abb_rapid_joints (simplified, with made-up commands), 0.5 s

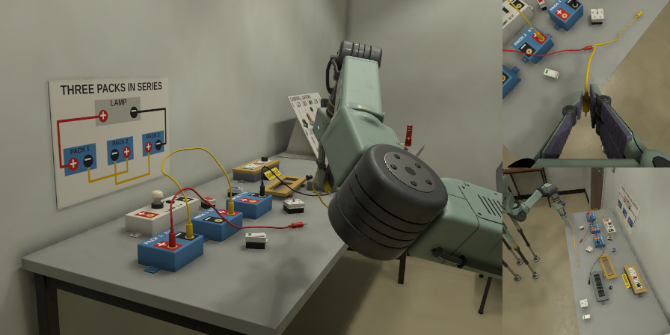R joints -47 104 59 114 74 87 -23, 665 -163 175, 27 -35 -90, -78 -63 0, 11. Torso joints 531. Base. Camera 404 722 388, 43 -88 -21, -90 -44 2
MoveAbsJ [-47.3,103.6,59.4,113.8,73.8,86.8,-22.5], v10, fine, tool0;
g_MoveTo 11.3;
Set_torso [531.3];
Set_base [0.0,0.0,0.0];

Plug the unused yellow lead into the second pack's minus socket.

MoveAbsJ [-59.9,104.1,57.7,126.7,89.8,77.8,-49.1], v150, fine, tool0;
g_MoveTo 0.0;
Set_base [0.1,0.0,0.0];
